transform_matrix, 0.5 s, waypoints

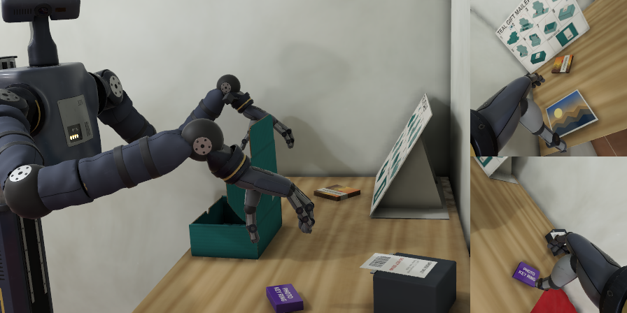R 690 -304 139, 11 6 -99, 89 45 12, 76, tips 15 1 125, 21 92 125, 4 92 125, -12 93 122, -28 94 108. L 480 463 128, 2 0 -100, -100 -9 -2, 96, tips 15 28 114, 21 -121 114, 4 -121 116, -13 -122 112, -28 -118 91. Base. Camera 943 -1356 510, -29 93 -21, 96 28 -6
right matrix: -0.449 0.887 0.112 0.690 0.894 0.445 0.056 -0.304 0.000 0.125 -0.992 0.139; gripper: 0.076; thumb: 0.015 0.001 0.125; index: 0.021 0.092 0.125; middle: 0.004 0.092 0.125; ring: -0.012 0.093 0.122; little: -0.028 0.094 0.108
left matrix: 0.085 -0.996 0.021 0.480 -0.996 -0.085 -0.001 0.463 0.003 -0.021 -1.000 0.128; gripper: 0.096; thumb: 0.015 0.028 0.114; index: 0.021 -0.121 0.114; middle: 0.004 -0.121 0.116; ring: -0.013 -0.122 0.112; little: -0.028 -0.118 0.091
base: 0.000 0.000 0.000

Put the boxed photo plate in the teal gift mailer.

right matrix: -0.449 0.887 0.111 0.691 0.894 0.445 0.056 -0.304 0.000 0.124 -0.992 0.138; thumb: 0.015 0.002 0.125; ring: -0.012 0.092 0.121; little: -0.027 0.094 0.107
left matrix: 0.085 -0.996 0.021 0.484 -0.996 -0.085 -0.001 0.467 0.003 -0.021 -1.000 0.052; thumb: 0.015 0.022 0.117; index: 0.021 -0.118 0.116; middle: 0.004 -0.119 0.118; ring: -0.013 -0.119 0.114; little: -0.028 -0.116 0.093
